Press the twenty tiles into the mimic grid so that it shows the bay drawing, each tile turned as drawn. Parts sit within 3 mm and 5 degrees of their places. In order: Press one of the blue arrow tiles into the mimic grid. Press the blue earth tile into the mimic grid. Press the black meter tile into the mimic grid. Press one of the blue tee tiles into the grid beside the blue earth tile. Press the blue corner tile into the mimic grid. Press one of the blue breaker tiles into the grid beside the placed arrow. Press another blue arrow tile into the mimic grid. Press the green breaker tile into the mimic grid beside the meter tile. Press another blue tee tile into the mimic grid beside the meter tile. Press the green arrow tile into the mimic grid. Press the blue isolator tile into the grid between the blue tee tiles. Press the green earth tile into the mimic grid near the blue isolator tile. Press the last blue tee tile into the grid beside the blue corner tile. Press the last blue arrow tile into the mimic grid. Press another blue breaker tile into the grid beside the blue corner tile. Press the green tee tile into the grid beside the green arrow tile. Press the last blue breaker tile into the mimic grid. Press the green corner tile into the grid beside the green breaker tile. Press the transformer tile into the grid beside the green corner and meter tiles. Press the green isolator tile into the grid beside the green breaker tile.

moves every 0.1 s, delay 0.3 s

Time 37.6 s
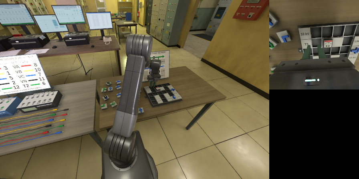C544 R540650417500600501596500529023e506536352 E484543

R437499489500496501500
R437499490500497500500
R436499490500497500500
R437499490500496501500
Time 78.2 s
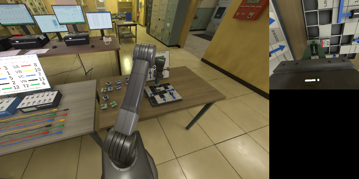C544 R555651432500600500526500403023e513548362 E484543

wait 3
R499503498
R498507497
R498511498
R499514499
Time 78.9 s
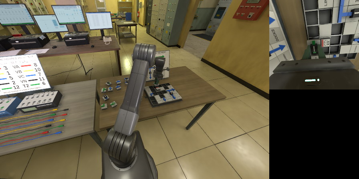C544 R555652432500600500526500403023e513548362 E484543

R500515499
R500513499
R499509499
R499507499500499500510
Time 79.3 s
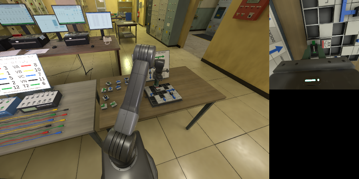C544 R555656431500600500526500403023e513550363 E484543

R499503499500499500508
hold
hold
hold
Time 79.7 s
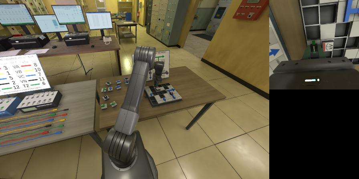C544 R555661431500600500526500403023e513552365 E484543

hold
hold
hold
R500493498
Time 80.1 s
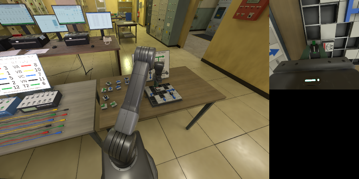C544 R555661432500600500526500404031e514552365 E484543

R499485498
R495476499
R488474499500499500492
R474478499500498500500
R458485499500497500500
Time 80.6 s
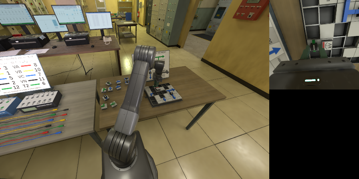C544 R554657431500600500526500404031e513551364 E484543

R443492500500495500500
R434497500500494500500
R430499499500494500500
R429499499501494500500
